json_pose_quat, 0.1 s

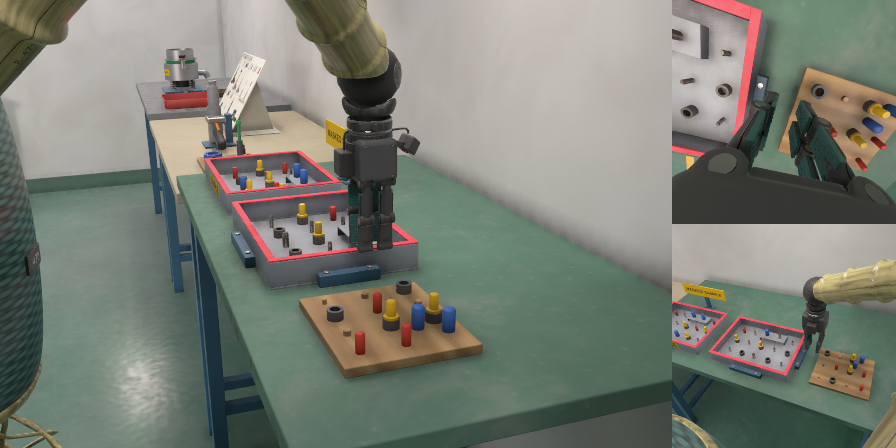R 669 12 91, 0 1 -100, 15 -99 -1, 26. Camera 480 -945 428, 14 94 -31, 99 -15 -2
{"arm": {"position": [0.669, 0.012, 0.091], "rotation": [0.006, -0.997, -0.075, -0.002], "gripper": 0.026}}

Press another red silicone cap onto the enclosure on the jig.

{"arm": {"position": [0.668, -0.036, 0.090], "rotation": [0.003, -0.997, -0.074, 0.000]}}
